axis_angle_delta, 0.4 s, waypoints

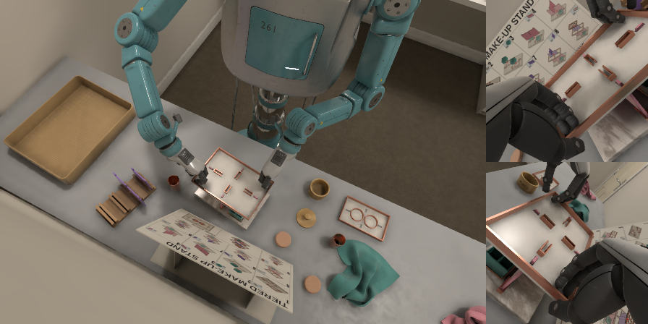R 472 -141 134, 6 2 -100, 27 96 4, 17, tips 15 30 124, 24 62 125, 7 62 125. L 402 83 134, 6 2 -100, -96 27 -5, 16, tips 15 -31 124, 23 -61 125, 6 -62 125. Base. Camera 798 73 1009, -43 -9 -90, -31 95 6

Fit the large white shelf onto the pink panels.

right position: 0.1 -0.2 2.1; rotation: -0.09 1.00 -0.03 0.7; gripper: 2.6; thumb: 0.0 -0.3 0.0; index: -0.1 0.8 0.0; middle: -0.1 0.4 0.0
left position: -0.1 0.3 2.1; rotation: -0.12 0.92 -0.38 1.0; gripper: 2.0; thumb: 0.0 0.1 0.0; index: 0.2 -0.8 0.0; middle: 0.0 -0.1 0.0
base: 0.0 0.0 0.0
